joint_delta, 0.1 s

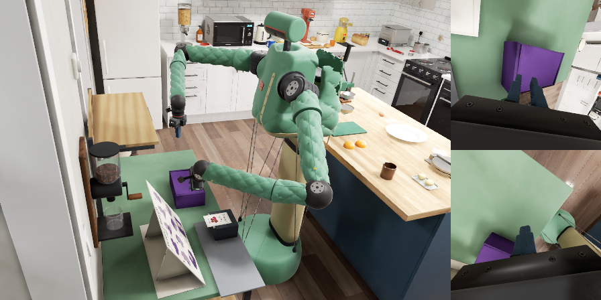R joints 87 48 -108 124 -104 74 -54, 596 -161 202, 0 0 -100, -73 -68 0, 0. L joints 29 63 -48 118 85 -58 34, 620 263 152, 9 -58 -81, -9 -81 58, 19. Torso joints 841. Base. Camera 969 1633 1194, -30 -81 -51, -95 31 6

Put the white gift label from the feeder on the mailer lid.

L460525545431686511326503 B500500500
